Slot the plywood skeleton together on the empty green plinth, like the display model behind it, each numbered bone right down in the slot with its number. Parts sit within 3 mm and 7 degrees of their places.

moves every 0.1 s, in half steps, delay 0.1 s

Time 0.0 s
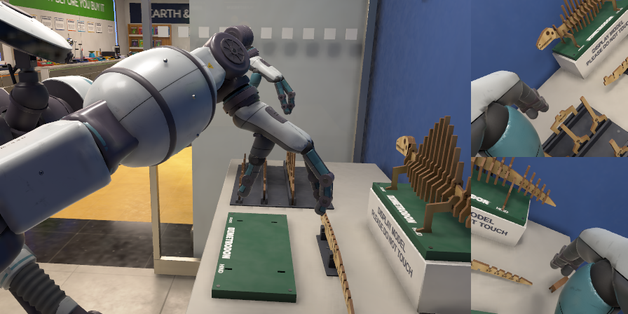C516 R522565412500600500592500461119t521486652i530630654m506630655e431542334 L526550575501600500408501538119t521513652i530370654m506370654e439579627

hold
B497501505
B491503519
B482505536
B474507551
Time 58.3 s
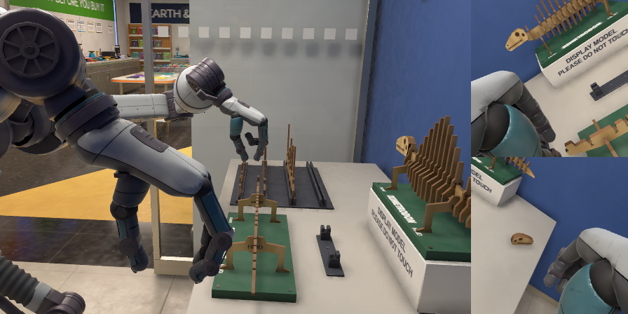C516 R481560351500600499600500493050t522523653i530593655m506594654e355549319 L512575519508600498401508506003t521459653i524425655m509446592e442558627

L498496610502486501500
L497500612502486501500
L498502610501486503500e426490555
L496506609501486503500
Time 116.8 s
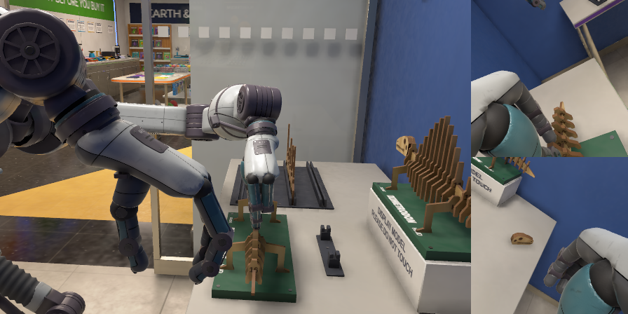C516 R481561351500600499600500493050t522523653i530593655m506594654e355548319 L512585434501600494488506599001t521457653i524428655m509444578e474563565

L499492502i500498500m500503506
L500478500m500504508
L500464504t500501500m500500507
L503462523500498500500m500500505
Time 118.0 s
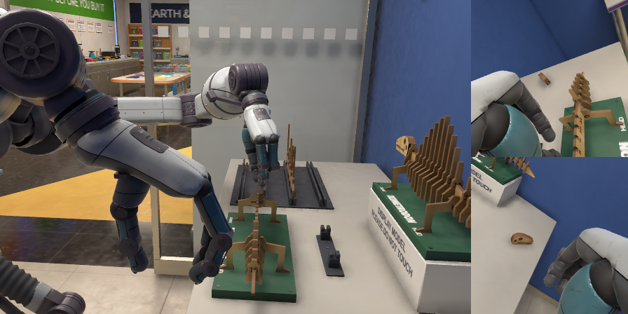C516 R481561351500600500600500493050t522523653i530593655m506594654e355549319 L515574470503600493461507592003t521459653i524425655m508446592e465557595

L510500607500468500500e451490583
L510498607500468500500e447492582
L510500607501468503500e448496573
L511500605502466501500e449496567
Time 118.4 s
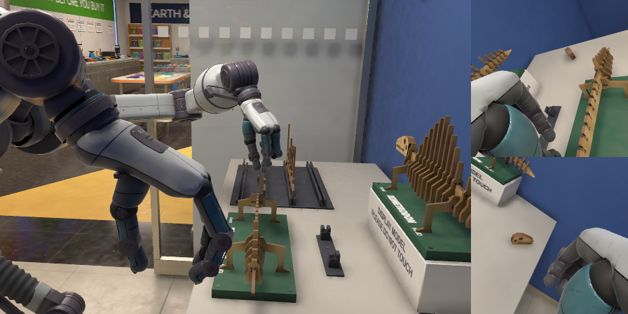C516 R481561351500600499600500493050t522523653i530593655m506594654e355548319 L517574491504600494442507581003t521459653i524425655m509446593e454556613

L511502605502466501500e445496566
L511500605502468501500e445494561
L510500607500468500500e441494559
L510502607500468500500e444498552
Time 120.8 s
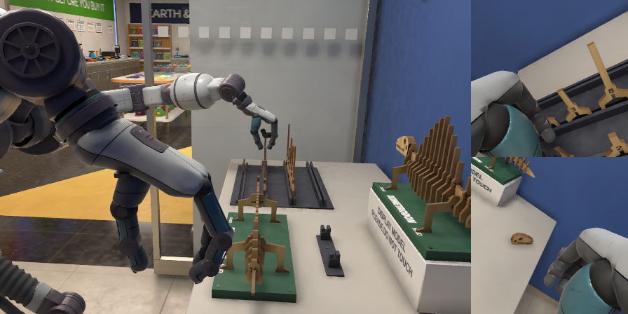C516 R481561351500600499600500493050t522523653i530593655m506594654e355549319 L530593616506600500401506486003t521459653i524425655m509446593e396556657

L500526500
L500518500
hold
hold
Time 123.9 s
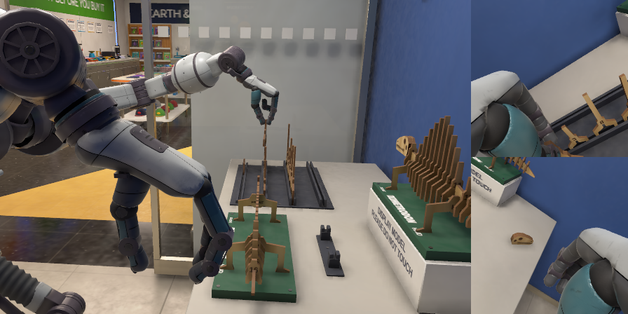C516 R481561351500600499600500493050t522523653i530593655m506594654e355549319 L529564606507600499400507506000t521454653i525432655m509444578e402551655

L492460398499532502500
L490472393500532500500
L489484390500532500500e543492477
L489492390497532501500e543492475
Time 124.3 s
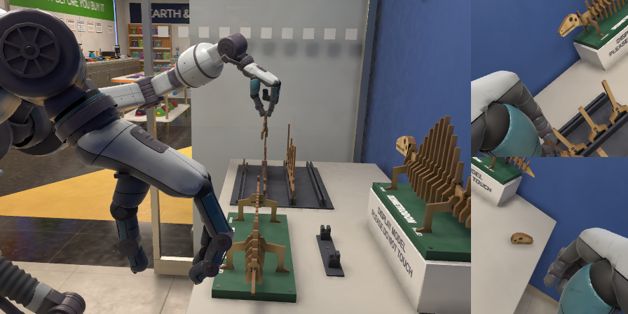C516 R481561351500600499600500493050t522523653i530593655m506594654e355549319 L527555585507600498405507529000t521454653i525432655m509444578e411549650

L490496389497532501500e547498472
L490502389497532501500e548504471
L490500389498532499500e552504466
L490500389500532500500e554500462
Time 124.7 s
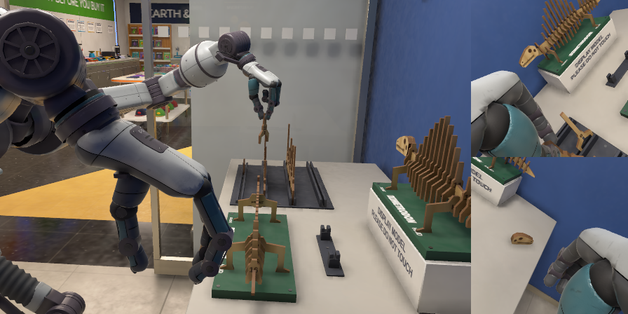C516 R481561351500600499600500493050t522523653i530593655m506594654e355548319 L524553560506600496414507551000t521454653i525432655m509444578e422548645

L488502388499532502500
L488498388497532501500
L489504390497532501500
L492502389498532499500e558500447
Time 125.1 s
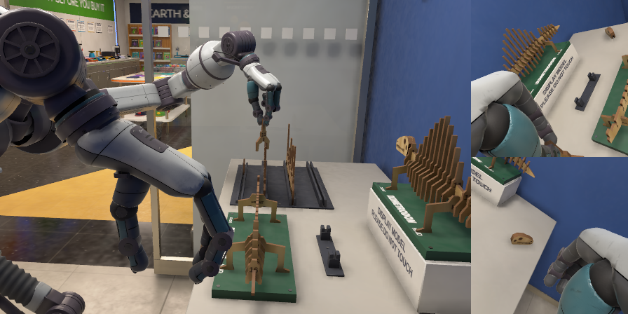C516 R481561351500600499600500493050t522523653i530593655m506594654e355548319 L521553536505600495429507570000t521454653i525432655m509444578e434549635

L490500389498532499500e558496442
L488498388500532500500e558500438
L487498390500532500500e558504432
L489502390499532502500e559506425
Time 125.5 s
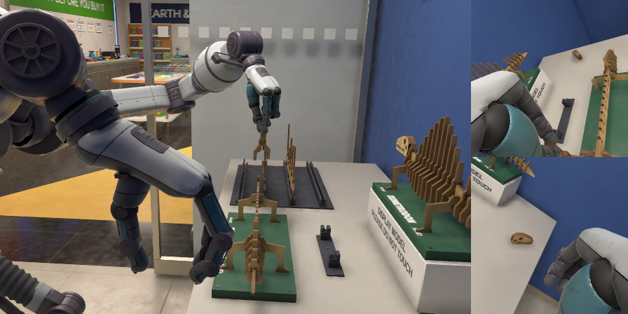C516 R481561351500600499600500493050t522523653i530593655m506594654e355549319 L519553512504600494448507585000t521454653i525432655m509444578e447549622

L490504389497532501500e557502420
L490506389498532499500e550502421
L490508389498530499500e547504418
L487512390500528500500e547506412
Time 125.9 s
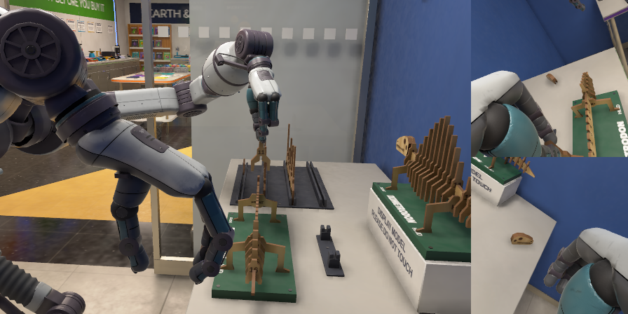C516 R481561351500600499600500493050t522523653i530593655m506594654e355548319 L517554488502600493470507595000t521454653i525432655m509444578e459549605

L489518390500522500500e543508412
L489524390498516499500e533510419
L488532397498510499500e528510427
L489544406e522514435
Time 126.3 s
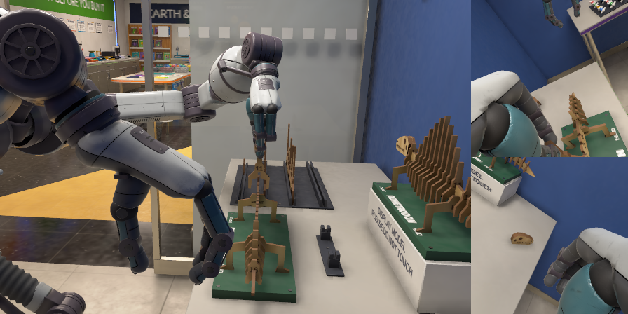C516 R481561351500600499600500493050t522523653i530593655m506594654e355548319 L514558464500600493487507599000t521454653i525432655m509444578e469550586

L492558424e515526452
L494564445e507532468
L498560471e503530488
L500542491
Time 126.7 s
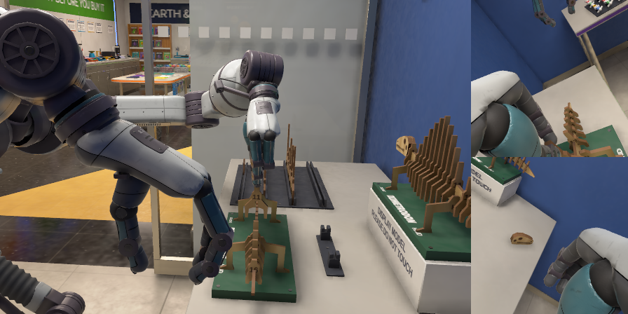C516 R481561351500600499600500493050t522523653i530593655m506594654e355548319 L512569447500600493489507599000t521454653i525432655m509444578e472555574

L500522500
hold
hold
hold
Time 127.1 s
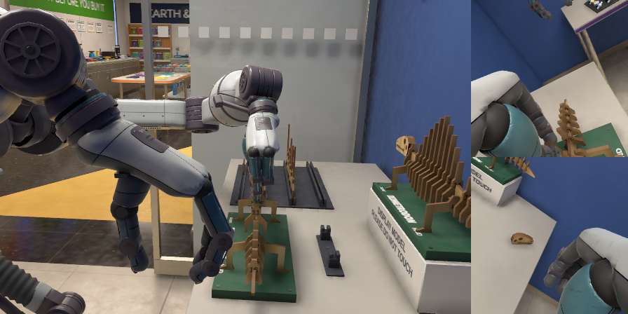C516 R481561351500600499600500493050t522523653i530593655m506594654e355549319 L512575445500600492489508599000t521454653i525432655m509444578e472558575

hold
hold
L501504503496498500500
L503506503494498499500
L501508503
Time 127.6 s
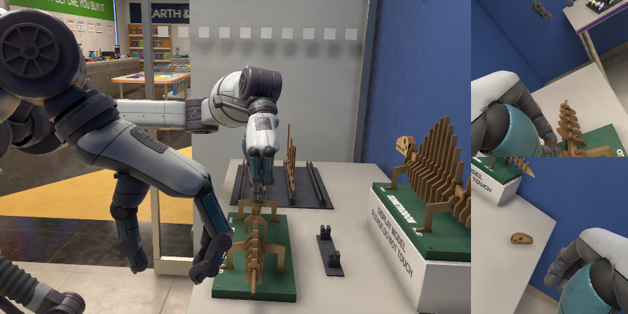C516 R481561351500600499600500493050t522523653i530593655m506594654e355549319 L513576446500600490488510599000t521454653i525432655m509444578e472559575

L500508500
L498512499
L500516500
L500518500
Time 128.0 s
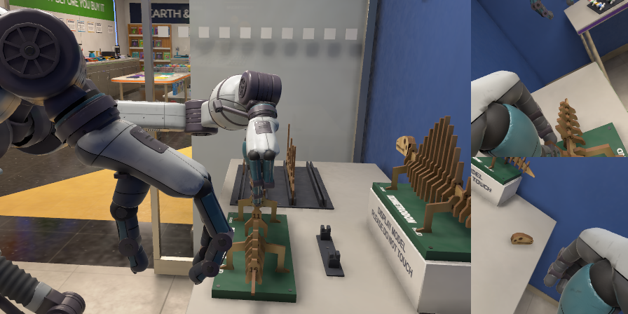C516 R481561351500600499600500493050t522523653i530593655m506594654e355549319 L513578446500599489488511599000t521454653i525432655m509444578e471561576

L500518500
L500518500
L500516500
L500512500
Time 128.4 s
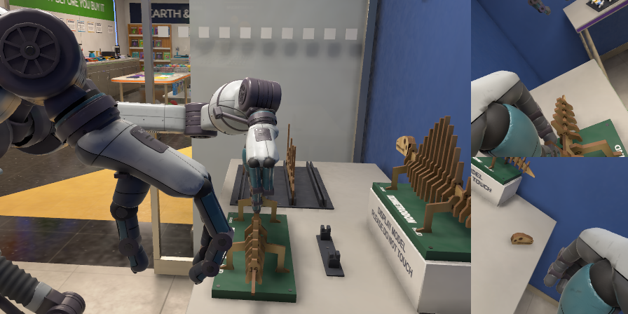C516 R481561351500600499600500493050t522523653i530593655m506594654e355549319 L513581446500599489488511599000t521454653i525432655m509444578e471563577

L500508500
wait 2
Lt502495498i501505498
Lt500498500i500502500
Lt500501500i500499500
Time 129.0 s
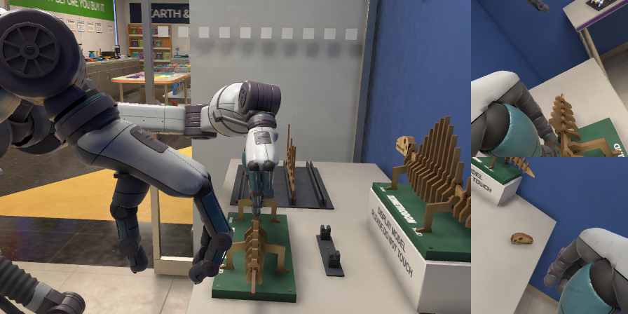C516 R481561351500600499600500493050t522523653i530593655m506594654e355549319 L513583446500599489488511599000t521454653i525432655m509444578e471564577

hold
Lt500501500i500499500
Lt500501500i500499500
Lt500503500i499497500
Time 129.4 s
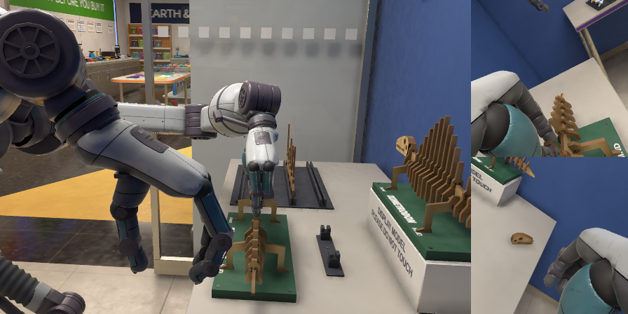C516 R481561351500600499600500493050t522523653i530593655m506594654e355549319 L513583446500599489488511599000t521455653i524430655m509444578e471564577

Lt500504500i499496500
Lm500500502
Lt500501500i499497500
Lm500501507
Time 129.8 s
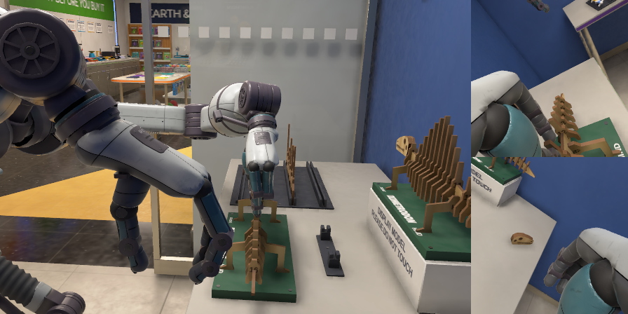C516 R481561351500600499600500493050t522523653i530593655m506594654e355549319 L513583446500599489488511599002t521458653i524427655m509444578e471564577

Lm500502510
L500496500t500500501i500499500m500501506
L500480500m500500503
L501460503t500501500m500500503
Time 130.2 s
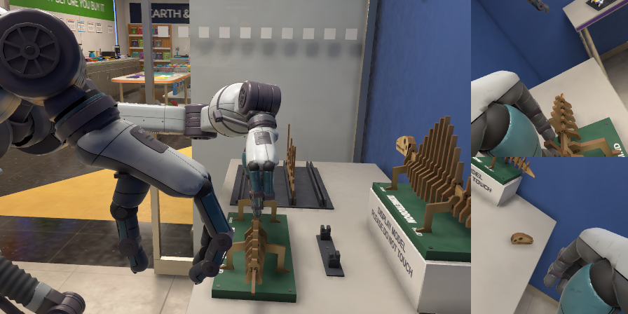C516 R481561351500600499600500493050t522523653i530593655m506594654e355549319 L513583446500599489488511599003t521459653i524425655m509446587e471564577

L502448516500496500500e499468513
L502450536500490500500e493466530
L506462561500478500500m500500503e482474556
L509478578501468503500e475480572
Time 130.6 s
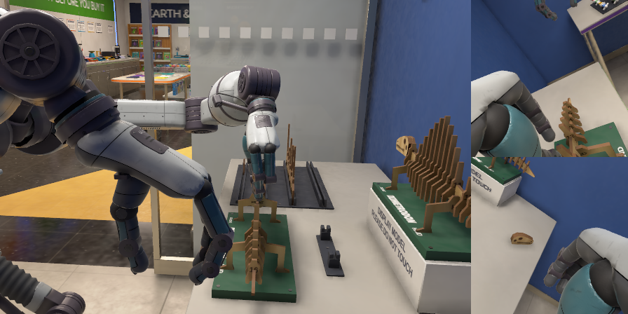C516 R481561351500600499600500493050t522523653i530593655m506594654e355549319 L513574448501599489486511598004t521459653i524424655m509446590e471558580

L509490585501464503500e470486579
L510498583502464501500e467492575
L509502580500464500500e466492573
L509506580500464500500e463492569
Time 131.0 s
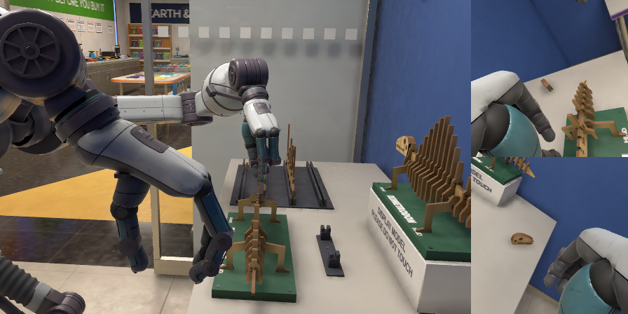C516 R481561351500600499600500493050t522523653i530593655m506594654e355548319 L515570467503600490460510591004t521460653i524424655m509446593e464555596

L509510580502464501500e464494563
L510506581502464501500e464492558
L509512580502464501500e465498555
L509508580502464501500e465496550
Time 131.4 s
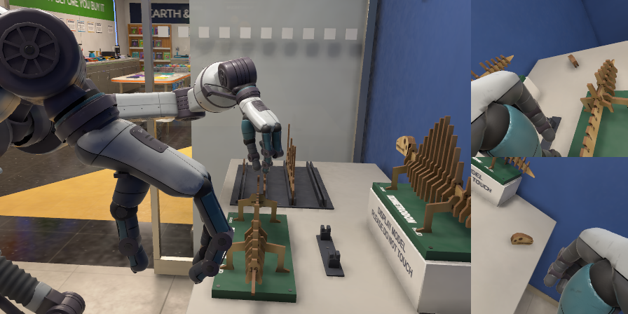C516 R481561351500600499600500493050t522523653i530593655m506594654e355548319 L517572484504600492437509577004t521460653i524424655m509446593e456554610

L509508580502464501500e464496548
L510506581502464501500e462490547
L509510580502464501500
L509510580502464501500
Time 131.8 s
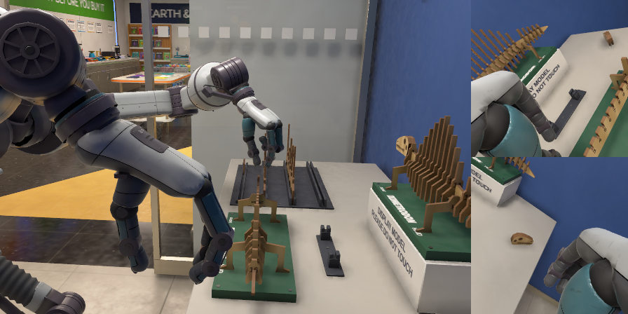C516 R481561351500600499600500493050t522523653i530593655m506594654e355548319 L519573500506600493420509560004t521460653i524424655m509446593e448553621

L509510578502464501500
L509510578502464501500
L509510578504464502500e469492532
L510510581504464502500
